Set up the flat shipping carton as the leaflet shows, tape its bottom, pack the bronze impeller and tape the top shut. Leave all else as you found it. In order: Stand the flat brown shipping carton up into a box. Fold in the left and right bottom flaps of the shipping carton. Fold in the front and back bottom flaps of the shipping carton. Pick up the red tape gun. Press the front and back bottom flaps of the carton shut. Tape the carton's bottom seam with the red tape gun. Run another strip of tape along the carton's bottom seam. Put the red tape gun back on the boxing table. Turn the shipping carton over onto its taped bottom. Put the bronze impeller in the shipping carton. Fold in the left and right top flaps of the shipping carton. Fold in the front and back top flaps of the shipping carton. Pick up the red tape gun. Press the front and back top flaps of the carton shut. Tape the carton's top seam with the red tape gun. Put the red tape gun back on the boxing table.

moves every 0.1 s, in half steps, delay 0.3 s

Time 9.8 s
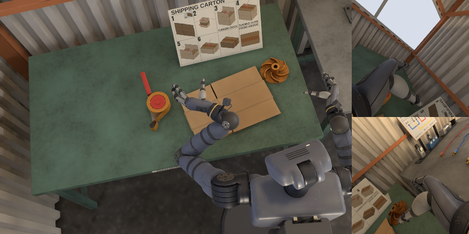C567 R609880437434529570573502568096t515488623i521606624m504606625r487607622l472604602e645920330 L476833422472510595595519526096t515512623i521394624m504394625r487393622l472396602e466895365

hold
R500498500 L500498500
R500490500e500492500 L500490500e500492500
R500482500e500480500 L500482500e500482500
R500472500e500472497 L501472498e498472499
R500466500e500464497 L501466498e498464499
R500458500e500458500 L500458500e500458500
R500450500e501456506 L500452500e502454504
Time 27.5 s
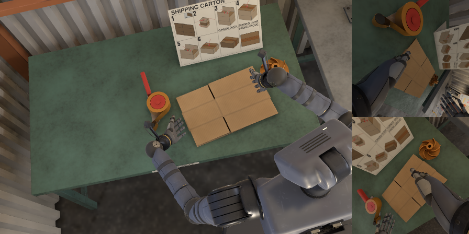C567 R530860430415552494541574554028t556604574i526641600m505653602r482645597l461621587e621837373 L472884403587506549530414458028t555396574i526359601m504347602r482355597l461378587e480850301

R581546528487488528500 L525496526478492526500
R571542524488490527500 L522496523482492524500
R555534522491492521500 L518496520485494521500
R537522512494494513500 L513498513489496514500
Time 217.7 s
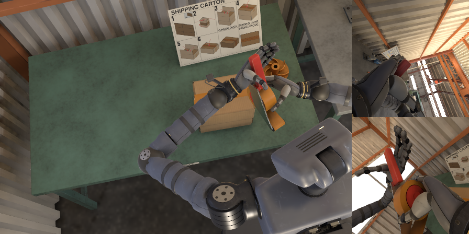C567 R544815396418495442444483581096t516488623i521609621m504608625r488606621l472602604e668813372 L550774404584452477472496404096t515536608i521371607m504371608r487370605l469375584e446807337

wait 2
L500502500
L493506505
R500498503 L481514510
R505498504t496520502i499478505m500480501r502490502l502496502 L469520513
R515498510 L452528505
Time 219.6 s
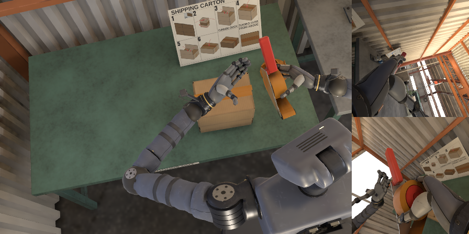C567 R558819411406507466466504594096t518488623i521610621m504608625r488605622l471602604e679801367 L526785397584451478472496404096t515536606i521371607m504370608r487369604l469375583e434803320

R519508531489528478500 L481504479
R518508528489528478500 L481502479
R518508528489528478500e494476516 L480504481
R517508530487526479500 L481504479
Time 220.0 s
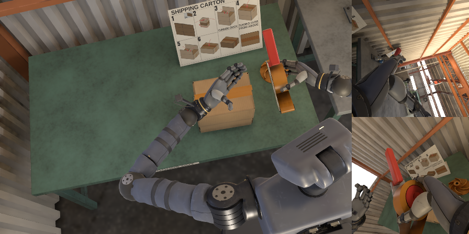C567 R562822418403520485488517598096t518488623i521610621m504607625r488605622l471602604e682795366 L522786393584451478472496404096t515536606i521371607m504370608r487369604l469375583e432801315

R516506531489526478500 L481504479
R516508528489528478500 L481504479
R516508528489528478500 L482502480
R515506526490524481500 L484502482
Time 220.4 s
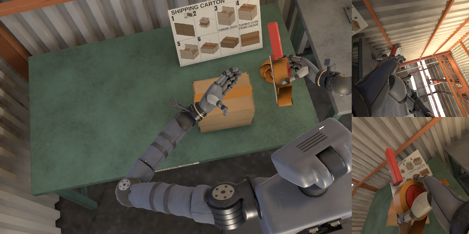C567 R566824425406535502512526596096t517488623i521610621m504607625r488605622l472602604e681791369 L518787388584451478472496404096t515536606i521371607m504370608r487369604l469375583e430799309

R512504523490520484500 L486502486
R509502518493514489500 L490502490
R505500509498508493500 L495502493
Rt491522502m501481502r503492502
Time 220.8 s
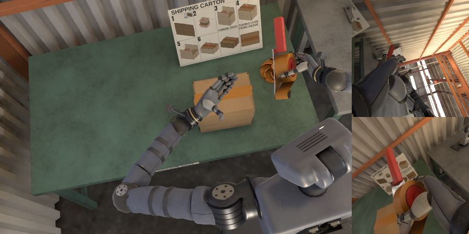C567 R570827432415549517535530589096t517488623i521610621m504607625r488605622l472602604e677791374 L514788385584451478472496404096t515536606i521371607m504370608r487369604l469375583e428797305

L500500497
R501498498500500500500
hold
hold
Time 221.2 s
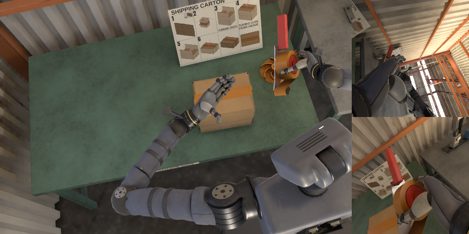C567 R572828435419555521543531585096t517488623i521610621m504607626r488605622l472602604e675791377 L513788383584451478472496404096t515536606i521371607m504370608r487369604l469375583e428796303

B502500505
B505500515
B509500526
R494498501 L494500501 B512500536
B515501546
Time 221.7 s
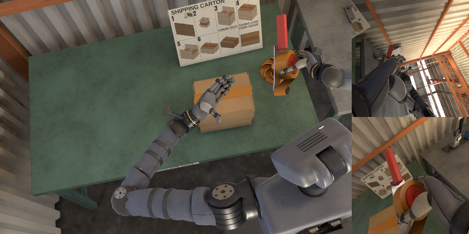C567 R570828435419555520542531585096t517488623i521610621m505607626r488605622l472602604e675791377 L512788383584451478473496404096t515536606i521371607m504370608r487369604l469375583e428796303

R494498501 B518501555
L497500497 B521501561
R498498499 B524501567
B525502574
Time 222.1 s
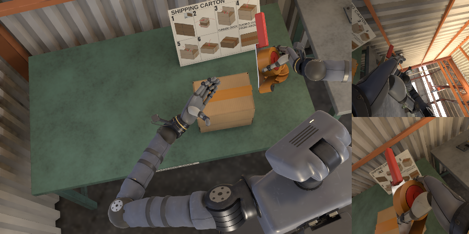C567 R551828440417555510532531590096t517488623i521610621m505607626r488605622l472602604e664791393 L499788381586451489484496401096t515536606i521371607m504370608r487369604l469375583e426796293

B526502579
B527502580
B528502580
B528502581
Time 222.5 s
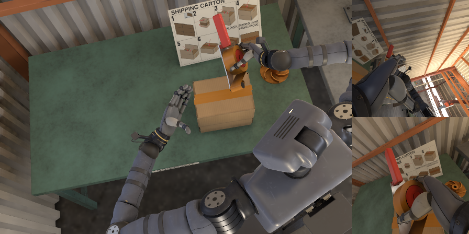C567 R517828444417555493512531594096t517488623i521610621m505607626r488605622l472602604e638791419 L479788375587451507505496400096t515536606i521371607m504370608r487369604l469375583e425796275

Rt492522502i499475506m499482501r502493502l505497501 B527502579
B526502576
B525502571
B523502565
